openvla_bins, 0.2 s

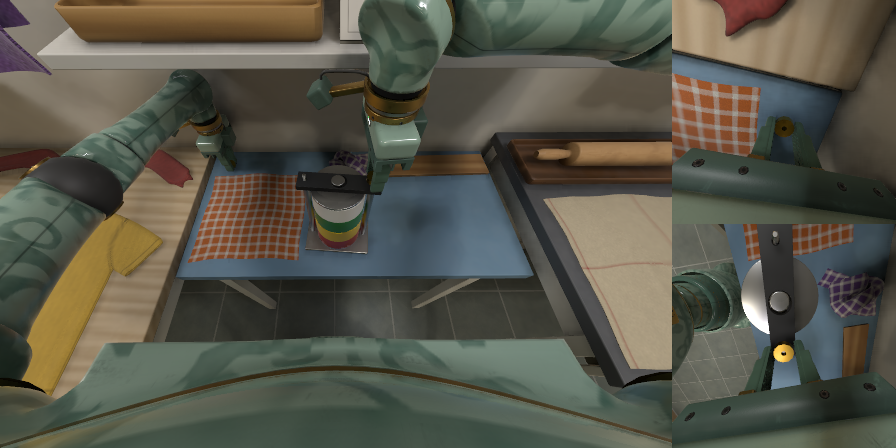R 65 -80 372, 0 48 88, -9 -88 47, 29. L -309 -179 658, 0 48 88, 0 -88 48, 24. Base. Camera 506, 0 -48 -88

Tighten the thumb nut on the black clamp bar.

128 128 128 127 129 127 84 128 128 128 128 128 128 33 128 128 128
